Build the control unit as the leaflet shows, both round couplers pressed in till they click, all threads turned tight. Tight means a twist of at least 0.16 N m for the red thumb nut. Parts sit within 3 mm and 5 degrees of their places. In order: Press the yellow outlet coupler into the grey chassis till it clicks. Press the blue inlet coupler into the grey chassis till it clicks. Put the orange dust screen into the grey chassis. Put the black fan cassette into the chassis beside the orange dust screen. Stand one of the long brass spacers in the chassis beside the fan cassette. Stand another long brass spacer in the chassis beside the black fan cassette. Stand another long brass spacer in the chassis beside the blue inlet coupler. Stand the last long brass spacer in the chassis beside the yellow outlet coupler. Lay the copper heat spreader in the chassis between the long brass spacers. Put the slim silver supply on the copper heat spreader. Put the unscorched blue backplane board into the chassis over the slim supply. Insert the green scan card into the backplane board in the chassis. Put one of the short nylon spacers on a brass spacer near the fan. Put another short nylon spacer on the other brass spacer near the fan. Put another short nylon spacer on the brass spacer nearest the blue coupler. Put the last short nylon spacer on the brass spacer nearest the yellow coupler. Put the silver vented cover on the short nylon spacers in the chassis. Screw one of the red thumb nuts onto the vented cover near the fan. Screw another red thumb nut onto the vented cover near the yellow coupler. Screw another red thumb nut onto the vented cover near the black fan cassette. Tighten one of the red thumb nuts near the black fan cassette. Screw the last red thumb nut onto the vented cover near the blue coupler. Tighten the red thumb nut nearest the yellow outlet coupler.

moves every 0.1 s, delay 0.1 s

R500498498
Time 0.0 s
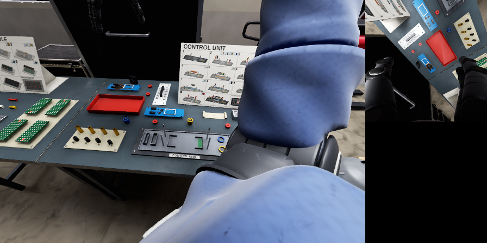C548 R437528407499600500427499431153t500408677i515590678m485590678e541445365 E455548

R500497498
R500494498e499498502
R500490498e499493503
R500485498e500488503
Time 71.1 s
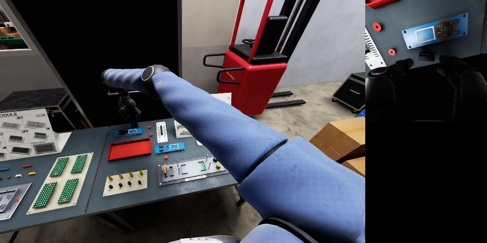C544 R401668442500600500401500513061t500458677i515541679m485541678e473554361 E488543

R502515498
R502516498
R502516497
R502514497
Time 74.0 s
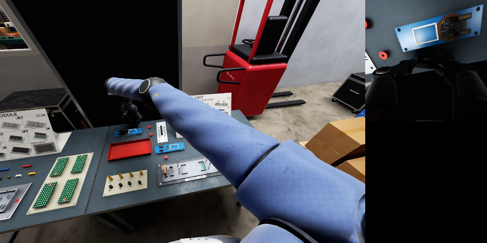C544 R401680442500600500401500512041t500468677i515528678m485533678e470564358 E488543

hold
R502492497
R503486497
R505481495500499500500
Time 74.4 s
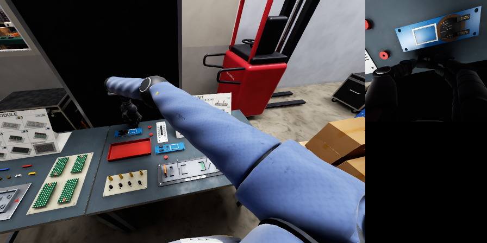C544 R401677442500600501401500512041t500468677i515528678m485533678e472561359 E488543

R508482490500497500500
R514485483500492500500e533481521
R520489476499488500500e543485524
R523490473499486500500e545488525
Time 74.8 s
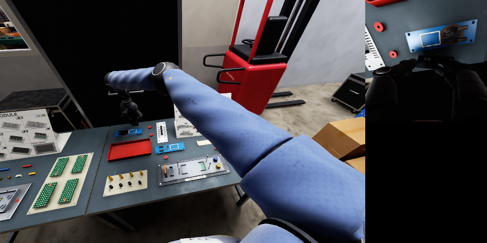C544 R404672438501600501400500504041t500468677i515528678m485533678e482554366 E488543

R526491468499483500500
R529492462499480500500
R533493458499478500500
R537494453498475499500e547479513
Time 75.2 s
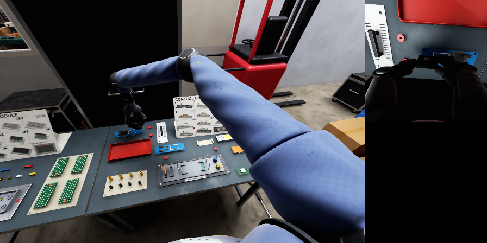C544 R417669421500600502403501474041t500468677i515528678m485533678e510543377 E488543

R540493449498472499500e546476510
R541494446498471499500e546479508
R541494447498472499500e546487507
R542493447498471499500e543490505
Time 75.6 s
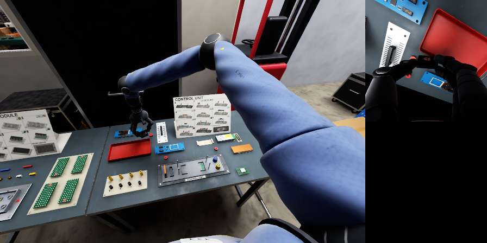C544 R431667403500600502418501442041t500468677i515528678m485533678e526535380 E488543

R542493447498471499500e540489503
R542494447498471499500e536487501
R540493448499472499500e531484499
R541494446499471499500e530485498
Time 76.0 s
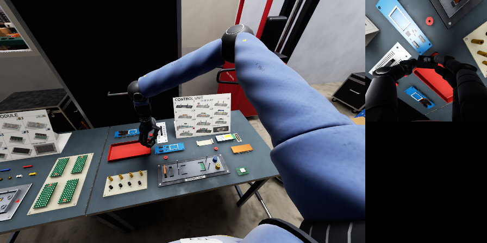C544 R450663378499600502453501412041t500468677i515528678m485533678e546527380 E488543

R541494447499471499500i500499500e528486497
R542494448498471498500e527487497
R540495449498472498500e523489497
R537500452499474499500e520495498
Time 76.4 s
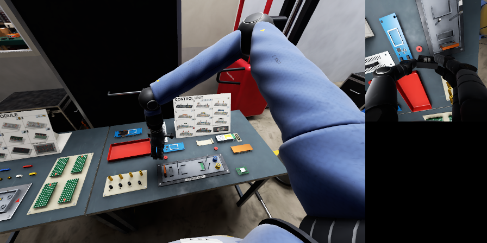C544 R466660357499600501493501400041t500468677i515529678m485533678e557520379 E488543

R532508458499478499500
R523517469499484499500
R512522483499491499500
R506520491499496499500
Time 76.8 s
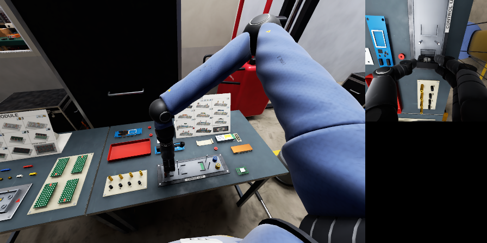C544 R476665344499600501516501401041t500468677i515529678m485533678e561522379 E488543

R501512497499499499500
R500504498
hold
hold
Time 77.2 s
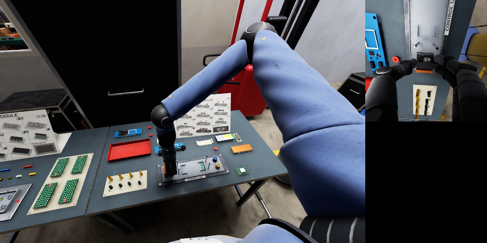C544 R477670343500600500518500402041t500468677i515529678m485533678e560527380 E488543

hold
hold
hold
R498499500
R496499500
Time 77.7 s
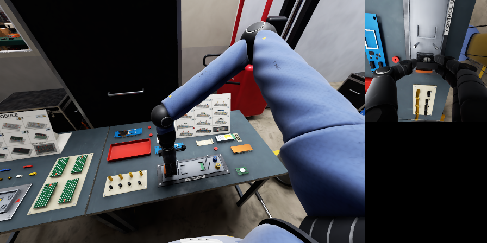C544 R477670343500600500518500402041t500468677i515529678m485533678e560527380 E488543

R496499500
hold
hold
R499500499
R500503501500499501500
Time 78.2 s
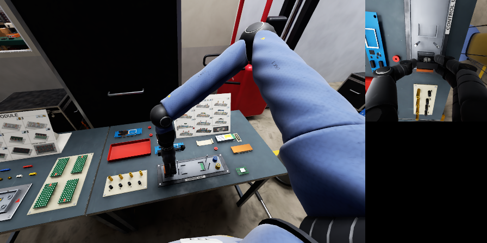C544 R476670343500600500518500402041t500468677i515529678m485533678e560527380 E488543

R501506503499498502500
R501507503
R500507501e501505500
R499508499
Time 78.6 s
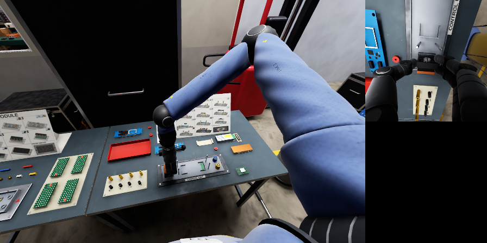C544 R476673345498600499520499402041t500468677i515529678m485533678e562530380 E488543

R498508499
R499508499
R500506499
hold
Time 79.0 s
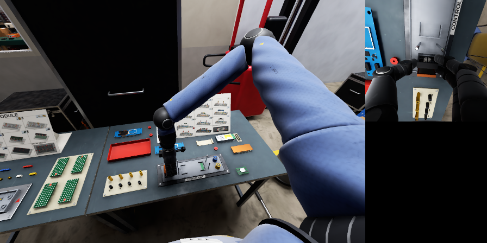C544 R476676345499600499520499402041t500468677i515529678m485533678e561532381 E488543

hold
hold
Rt500503499i500499500m500495499
Rt500501500m500498500
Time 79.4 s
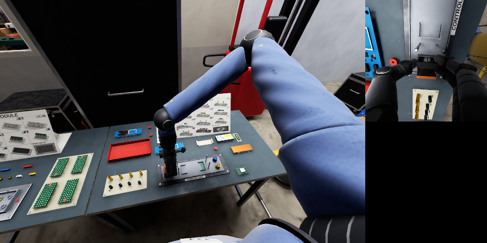C544 R477677345499600499520499402041t500468677i515529678m485533678e561532381 E488543

Rt500499500i500501500m500501500
Rt500498500i500502500m500502500
Rt500497500i500504500m500503500
Rt500496500i500505500m500504500
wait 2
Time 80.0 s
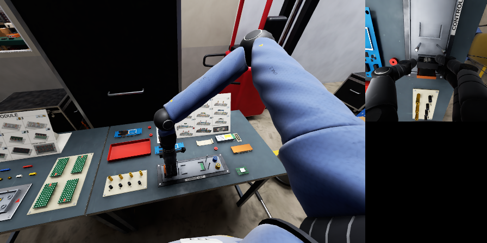C544 R477677345499600499520499402048t500465677i515532678m485537679e561532381 E488543

Ri500503500m500498500
hold
hold
hold
R499492499
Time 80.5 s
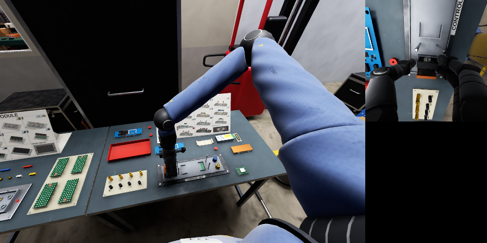C544 R477677345499600499520499402051t500463677i515536678m485537679e561532381 E488543

R498484498
R495474498
R489469498t500504500i500495500m500495500
R471472498499501499500t500512500i500488500m500487500e476480497
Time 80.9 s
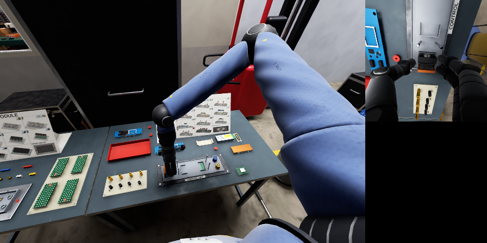C544 R475670344498600499520500402051t500463677i515536678m485536679e562528380 E488543

R452481496498501498500t500512500i500488500m500487500e455488499
R438491496498501498500t500512500i500488500m500488500e444498500
R437499496498501499500t500503499i500497499m500496499e445507499
R441503495498501499500t500503500i500497500m500496500e448511498
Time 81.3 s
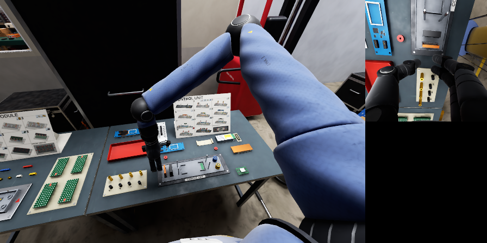C544 R455663344500600497518497402023t500477677i515523678m485522679e546522380 E488543

R449505495498501499500t500502499i500498499m500497499e455512497
R460510496t500505499i500495499m500495499e464515497
R471513498499501500500t500501500i500499500m500499500e475515498
R483513498t500502500i500498500m500498500
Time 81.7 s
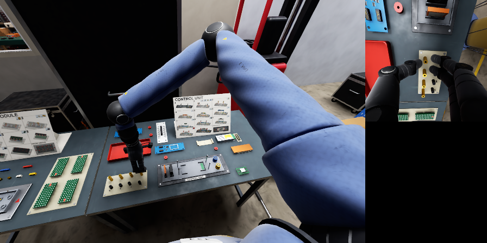C544 R436667343502600494517494402017t500480676i515519677m485518678e526527379 E488543

R492510498t500499501i500500501m500502501
R498505499m500501500
hold
hold
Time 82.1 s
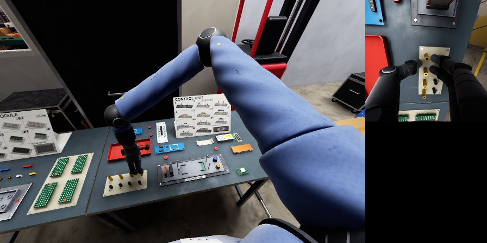C544 R433671343502600493516493402018t500479677i515519678m485519678e521531379 E488543

hold
R499506499
R499513499
R499518498
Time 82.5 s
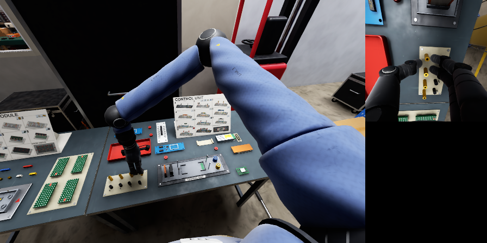C544 R433672343502600493516493402018t500479677i515519678m485519678e521531379 E488543

R500518498
R500516498
R499511499
R499505499
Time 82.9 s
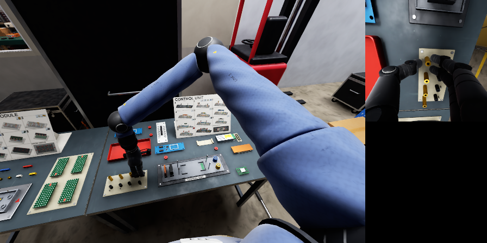C544 R433680343502600493517493402018t500479677i515519678m485519678e520537379 E488543

hold
hold
Rt500504500i500495500m500496500
Rt500505500i500494500m500495500
Rt500505500i500494500
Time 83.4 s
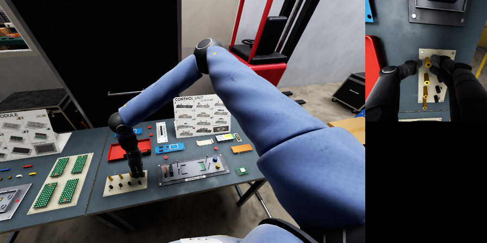C544 R433680343502600493517493402016t500480677i515518678m485518678e520539379 E488543

Rt500505500i500494500m500495500
Rt500505500i500494500m500495500
Rt500505500i500494500m500495500
Rt500500499m500495500
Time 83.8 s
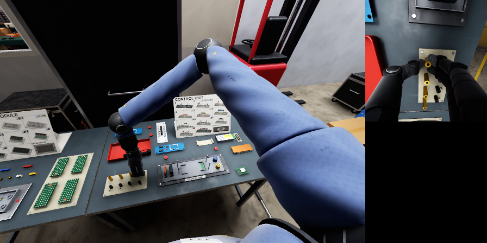C544 R433680343502600493517493402003t500486677i515511679m485513678e520538379 E488543

Rt500502499i500498499m500498499
Rt500505498i500496498m500497498
Rt500507498i500496498m500497498
Ri500496498
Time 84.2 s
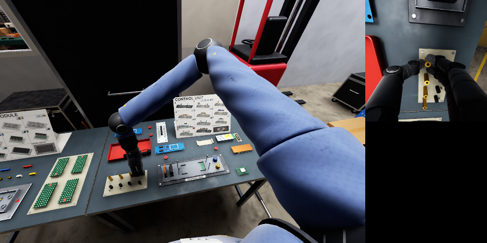C544 R433680343502600493517493402000t500487677i515509679m485511678e520538379 E488543

hold
hold
R499494498
R500488499
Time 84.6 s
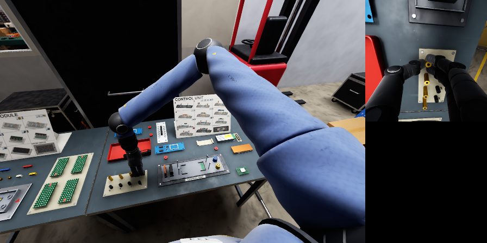C544 R433680343502600493517493402000t500488677i515508678m485511678e520539379 E488543

R503482500500498500500e506485500
R510478501500495500500
R525474504500488500500
R539473507500481500500
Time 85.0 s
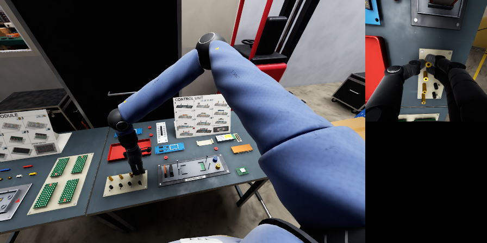C544 R435675343502600494520493402000t500488677i515508678m485511678e522533379 E488543

R550473509500476500500e543467500
R554474509499474499500e546466498
R555474510499473499500e549467496
R554475510500473499500e550470494
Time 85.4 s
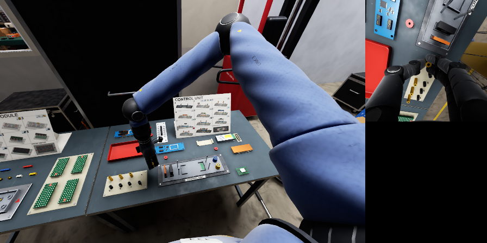C544 R455664347503600495550494413000t500488677i515508678m485511678e539519379 E488543

R551477509500474499500e547472492
R546482508499477499500
R537490507499481499500
R529499505500485499500
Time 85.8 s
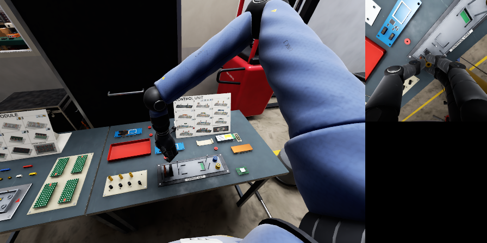C544 R476654351505600496578494437000t500488677i515508678m485511678e559507375 E488543

R517505502500491499500
R506507501
R501505500
R499501499
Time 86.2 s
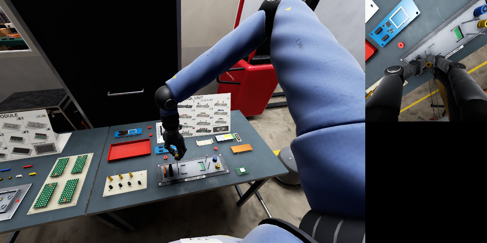C544 R485656352506600496586493449000t500488677i515508678m485511678e566508375 E488543

hold
hold
hold
hold
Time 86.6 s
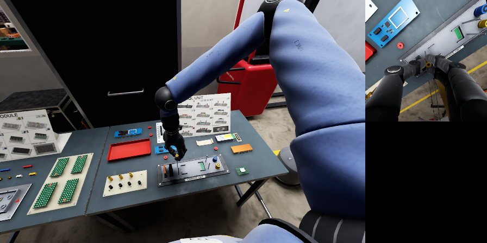C544 R485656352506600497586493449000t500488677i515508678m485511678e566508375 E488543

R499503499
R499507499
R499508499e497506502
R498507499
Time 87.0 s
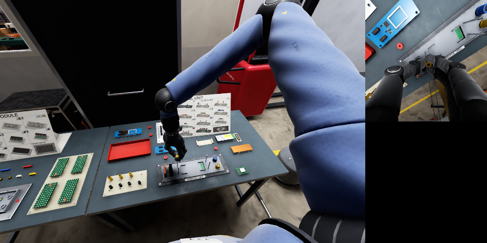C544 R485659352506600496586493449000t500488677i515508678m485511678e566509375 E488543

R499506499
R500507498
R500511498
R499517499
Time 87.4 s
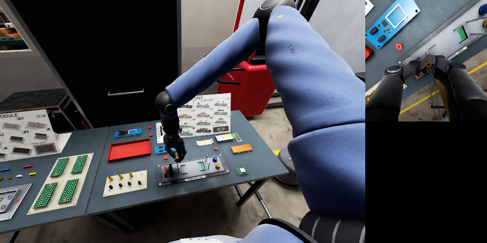C544 R485662352506600497586493449000t500488677i515508678m485511678e564511376 E488543

R499520499
R499520499
R499519499e504526506
R499519499e508534506
